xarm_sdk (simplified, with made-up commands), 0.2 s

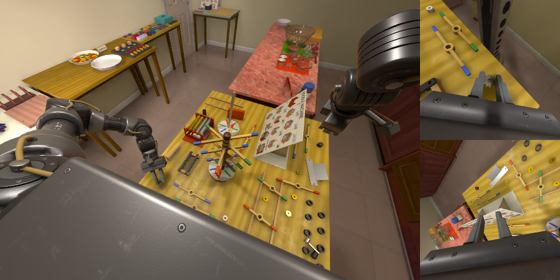R 547 -223 419, 41 -29 -86, -81 32 -49, 26. L 257 358 55, -49 -47 -73, -60 79 -11, 23. Base. Head 22 54. Camera 118 27 760, 55 22 -81, 37 -93 0
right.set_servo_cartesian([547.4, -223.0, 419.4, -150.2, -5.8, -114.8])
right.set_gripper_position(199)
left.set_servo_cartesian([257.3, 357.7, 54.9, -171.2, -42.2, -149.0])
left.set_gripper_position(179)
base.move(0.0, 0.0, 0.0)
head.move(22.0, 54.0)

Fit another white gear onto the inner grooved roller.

right.set_servo_cartesian([547.1, -222.8, 419.7, -150.2, -5.8, -114.8])
left.set_servo_cartesian([309.4, 354.8, 69.4, -153.1, -32.5, -156.3])
left.set_gripper_position(2)
base.move(-0.1, 0.0, 0.0)
head.move(21.9, 54.0)
